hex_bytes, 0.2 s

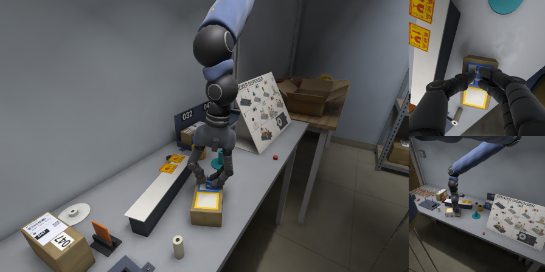R 3 379 472, -13 99 0, 99 13 -3, 7, tips 0 -17 177, 15 13 176, -15 14 177. Base. Camera 458, -1 45 89, 100 3 0

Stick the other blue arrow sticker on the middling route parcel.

801805801800800800F1780080080080080480C800800800800800800
